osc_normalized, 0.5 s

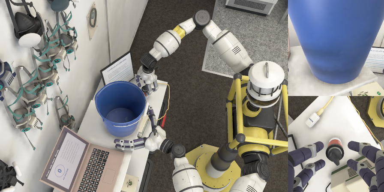R 728 -327 135, -1 0 -100, -71 71 0, 67, tips 29 -46 234, 29 46 234, -29 46 234, -29 -46 234. L 783 173 469, 87 -48 -14, -48 -88 0, 202, tips 29 147 212, 29 -148 215, -29 -148 215, -29 148 215. Camera 697 970 2128, 2 -52 -85, -99 -12 6

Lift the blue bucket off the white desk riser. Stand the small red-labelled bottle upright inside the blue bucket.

[0.007, 0.000, -0.319, 0.000, 0.000, 0.000, 0.32, 0.000, 0.000, 0.000, 0.000, 0.000, 0.000, 0.000, 0.000, 0.000, 0.000, 0.000, 0.000, 0.348, -0.189, -0.011, -0.005, -0.011, 0.013, -1.00, 0.000, 0.000, 0.000, 0.000, 0.000, 0.000, 0.000, 0.000, 0.000, 0.000, 0.000, 0.000]
